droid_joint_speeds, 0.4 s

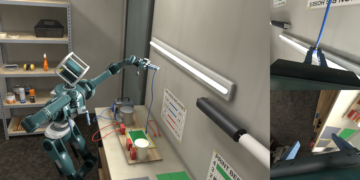R joints 158 78 -112 136 -77 112 -94, 306 -344 326, 39 -27 -88, 56 83 -1, 110. L joints 131 26 -93 64 67 -52 45, 671 156 626, 99 -10 -14, 10 99 -1, 16. Torso joints 384. Base. Camera 937 -1491 1137, -23 89 -39, 96 27 7

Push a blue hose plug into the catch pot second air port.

[0.00, -0.01, 0.00, -0.01, 0.01, 0.00, 0.00, 0.00, -0.09, 0.01, 0.14, -0.08, 0.45, 0.28, -0.52, 1.00, -0.004, 0.000, 0.000, 0.000]
